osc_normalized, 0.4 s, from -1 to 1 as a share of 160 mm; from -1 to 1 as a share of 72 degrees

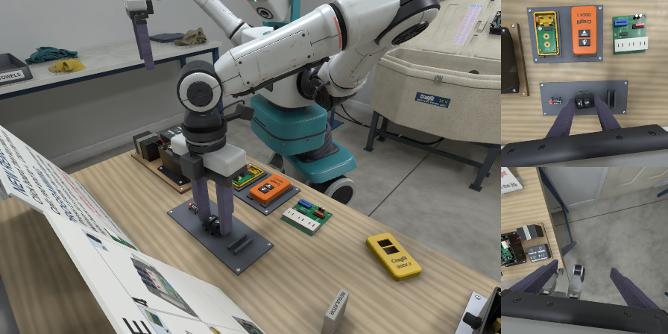R 440 -159 1103, 0 0 -100, 0 -100 0, 128. L 421 407 926, 1 0 -100, -47 88 -1, 46. Base. Camera 517 820 1319, -32 -77 -55, -92 40 -2

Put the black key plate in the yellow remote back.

[0.000, 0.000, 0.000, 0.000, 0.000, 0.000, -1.00, -0.003, -0.006, 0.041, 0.000, 0.000, -0.024, 0.40, 0.000, 0.000, 0.000]
